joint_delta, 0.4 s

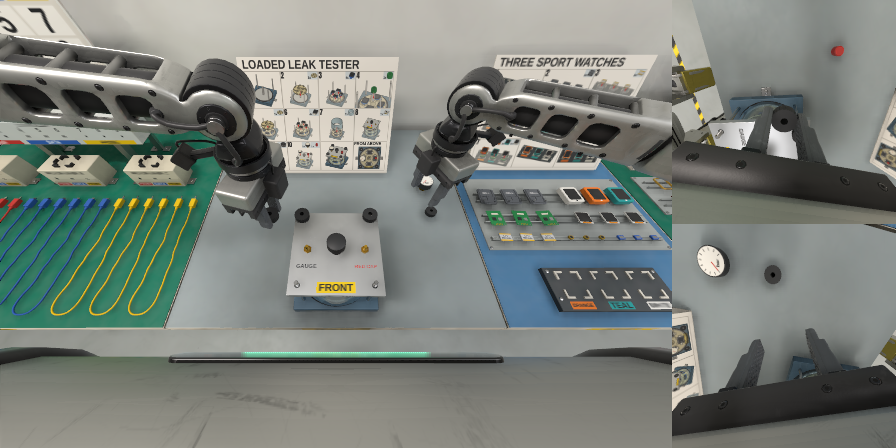R joints 77 47 -87 103 -100 85 121, 437 -200 139, 0 1 -100, -91 -42 0, 54. L joints 97 40 -103 124 -91 80 -22, 343 121 187, 1 1 -100, 96 -27 1, 28. Torso joints 467. Base. Head 0 58. Camera 108 0 526, 53 0 -85, 0 -100 0

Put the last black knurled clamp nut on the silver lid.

R419511478350460391449501 L496274534496519499475490 T505 B500500500 E500500
